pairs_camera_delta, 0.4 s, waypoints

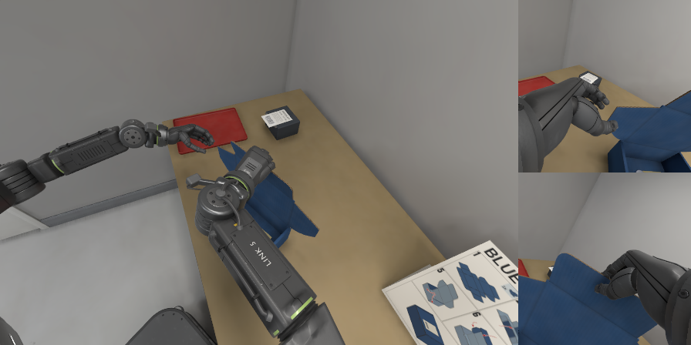R -6 -25 557, 13 0 99, 54 -84 -7, 0, tips 14 32 105, 19 44 106, 3 42 104, -10 40 103, -23 41 92. L -161 -83 711, 80 58 16, -42 74 -53, 31, tips 13 -18 104, 17 -62 106, 4 -61 106, -11 -62 102, -23 -64 92. Base. Camera 1571, 2 -58 -81

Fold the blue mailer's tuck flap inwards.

R: position x=-14 y=+19 z=+1 rotation rx=+16.1 ry=+10.6 rz=-7.1 grip=+1 thumb thumb_x=+3 thumb_y=+31 thumb_z=-17 index index_x=-3 index_y=-18 index_z=-8 middle middle_x=+0 middle_y=-4 middle_z=-2 ring ring_x=+0 ring_y=-4 ring_z=-2 little little_x=+0 little_y=-1 little_z=+0 | L: position x=+0 y=+0 z=+0 grip=-1 thumb thumb_x=+0 thumb_y=+0 thumb_z=+0 index index_x=+0 index_y=+0 index_z=+0 ring ring_x=+0 ring_y=+0 ring_z=+0 little little_x=+0 little_y=+0 little_z=+0 | base forward=+0 left=+0 turn_left=+0.0
